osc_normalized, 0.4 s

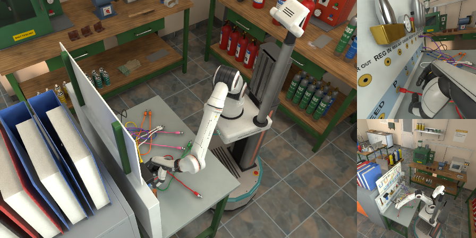R 687 262 87, 66 15 -74, 22 -97 0, 11, tips 24 43 155, 25 91 157, 9 61 105, -14 58 93, -30 55 84. Base. Camera 831 953 1409, -26 -58 -77, -92 39 1

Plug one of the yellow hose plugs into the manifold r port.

[-0.309, -0.131, 0.127, -0.062, 0.129, 0.247, 0.84, 0.000, 0.000, 0.000, 0.000, 0.000, 0.000, 0.000, 0.000, 0.000, 0.000, 0.000, 0.000, 0.000, 0.000, 0.000, 0.000, 0.000, 0.000]
